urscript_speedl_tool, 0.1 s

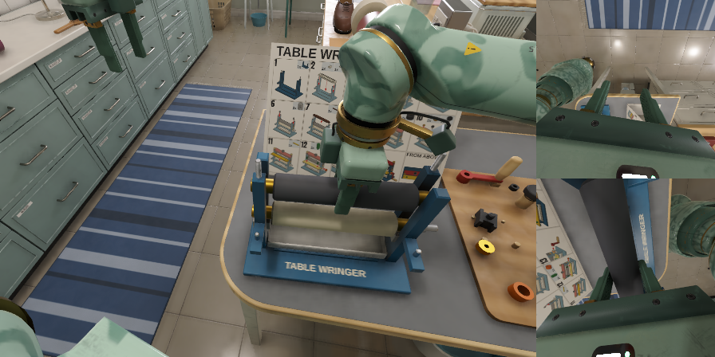R 115 323 253, 0 100 0, -12 0 -99, 44. L -255 208 476, -1 100 0, 37 0 93, 54. Base. Head 25 49. Camera 494, 0 75 66, 100 0 0

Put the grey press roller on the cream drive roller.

speedl(in_tool([0.001, -0.007, 0.068, 0.00, 0.00, 0.00]), a=5) # right
rq_move(177) # right
speedl(in_tool([0.000, 0.000, 0.000, 0.00, 0.00, 0.00]), a=5) # left
rq_move(130) # left
set_base([0.000, 0.000, 0.00])
set_head([0.00, 0.00])
